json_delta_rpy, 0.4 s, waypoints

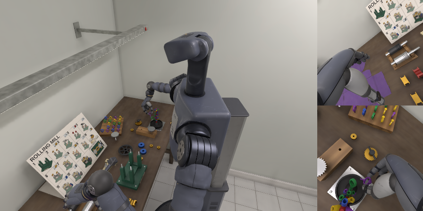R 255 -605 102, -42 30 -86, 89 -7 -45, 9, tips 16 29 125, 15 62 126, 7 44 67, -10 41 59, -21 40 54. L 455 239 289, 0 0 -100, -95 30 0, 96, tips 15 12 123, 21 -106 124, 4 -106 125, -13 -107 122, -28 -104 102. Base. Camera 190 622 981, -1 -84 -55, -100 0 1

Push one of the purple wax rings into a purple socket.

{"right": {"position": {"x": -46.7, "y": -13.8, "z": -2.5}, "rotation": {"roll": 8.8, "pitch": 4.4, "yaw": -6.0}, "grip": 0.00, "thumb": {"thumb_x": 0.6, "thumb_y": 5.8, "thumb_z": -1.4}, "index": {"index_x": 0.6, "index_y": -6.0, "index_z": -1.5}, "middle": {"middle_x": -0.1, "middle_y": -0.2, "middle_z": 0.4}, "ring": {"ring_x": -0.1, "ring_y": 0.1, "ring_z": -0.1}, "little": {"little_x": 0.3, "little_y": 0.1, "little_z": -0.1}}, "left": {"position": {"x": 0.4, "y": -0.1, "z": -0.1}}, "base": {"forward": -0.1, "left": 0.0, "turn_left": 0.0}}
